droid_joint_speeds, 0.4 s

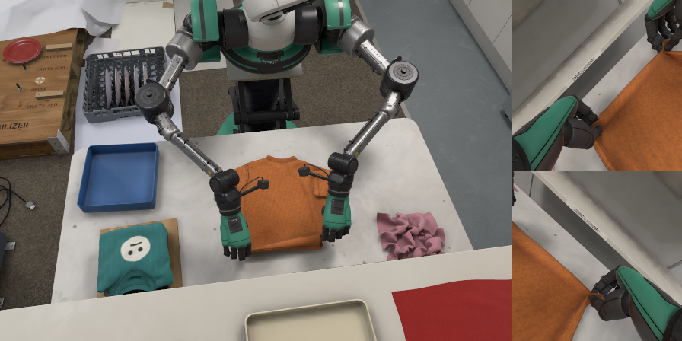R joints 95 36 -82 75 54 -52 39, 738 -149 36, 11 2 -99, 98 16 11, 0, tips 18 48 121, 20 61 126, 4 55 124, -13 52 121, -28 54 109. L joints 104 33 -95 80 58 -50 47, 715 95 41, 10 -2 -99, -97 22 -10, 0, tips 17 -47 121, 17 -61 127, 3 -53 125, -12 -48 122, -27 -50 110. Torso joints 122. Base. Camera 1137 -176 1093, -53 7 -85, 11 99 2

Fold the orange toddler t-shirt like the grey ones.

[0.00, 0.00, 0.00, 0.00, 0.00, 0.00, 0.00, 1.00, 0.000, 0.000, 0.000, 0.000, 0.000, 0.000, 0.000, 0.000, 0.000, 0.000, 0.000, 0.000, 0.000, 0.000, 0.000, 0.06, 0.13, 0.02, 0.28, -0.21, -0.05, 0.25, 1.00, 0.000, 0.000, 0.000, 0.000, 0.000, 0.000, 0.000, 0.000, 0.000, 0.000, 0.000, 0.000, 0.000, 0.000, 0.000, 0.001, 0.000, 0.000, 0.000]
